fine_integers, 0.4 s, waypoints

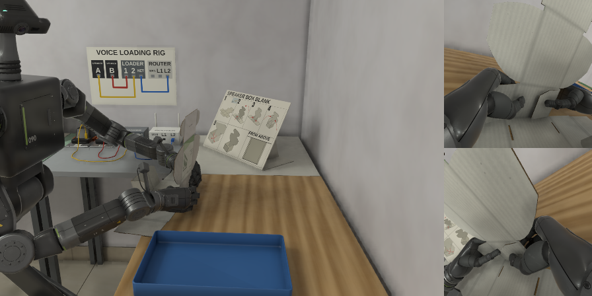R 496 93 53, -5 97 -26, 100 5 -1, 23, tips 15 31 123, 21 68 125, 4 70 125, -13 69 121, -27 70 109. L 492 166 48, 17 -89 -42, -95 -3 -32, 0, tips 19 -48 121, 21 -59 125, 7 -54 125, -13 -52 122, -27 -54 109. Base. Camera 769 -998 555, -13 94 -31, 99 14 0
49587,9278,5348,-13590,-14190,-10342,2321,1530,3100,12281,2094,6806,12455,387,7037,12478,-1260,6872,12144,-2746,7037,10929,49222,16577,4784,14632,-17461,12756,0,1929,-4798,12076,2119,-5939,12498,650,-5430,12484,-1280,-5242,12195,-2700,-5438,10940,0,0,0

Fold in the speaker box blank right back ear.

49501,8908,5367,-13587,-14187,-10344,1381,1557,3751,12129,2093,6451,12383,387,6737,12478,-1260,6471,12144,-2746,6737,10929,49039,16538,4117,14714,-17389,12667,0,737,-6244,11293,2027,-4285,11765,551,-3895,11572,-1279,-5305,12197,-2705,-5431,10941,10,4,-12
